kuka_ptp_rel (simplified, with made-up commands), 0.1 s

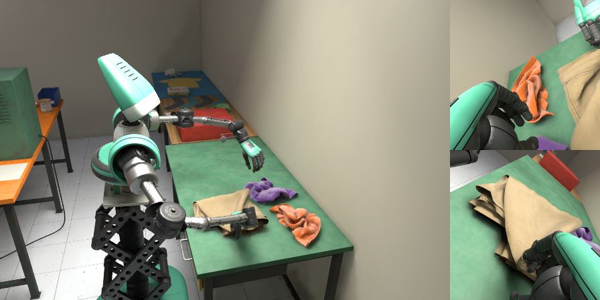R joints 42 67 -55 89 120 -67 -87, 421 -274 858, -1 16 -99, 1 99 16, 34, tips 15 22 124, 20 70 125, 4 72 125, -12 72 121, -28 74 110. L joints 83 27 -77 83 81 -56 -14, 571 -20 1020, 14 0 -99, -41 91 -5, 22, tips 15 -28 124, 21 -65 125, 4 -65 125, -13 -66 122, -28 -68 109. Torso joints 298. Base. Camera 71 -1448 1841, 22 87 -43, 97 -24 1

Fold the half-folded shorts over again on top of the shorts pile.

R: PTP_REL {A1 0.14, A2 -0.03, A3 -0.05, A4 -0.03, A5 -0.27, A6 -0.13, A7 0.22}
R: GRIP(33.8)
L: PTP_REL {A1 -0.09, A2 0.28, A3 0.12, A4 0.21, A5 0.09, A6 0.01, A7 0.16}
L: GRIP(22.2)
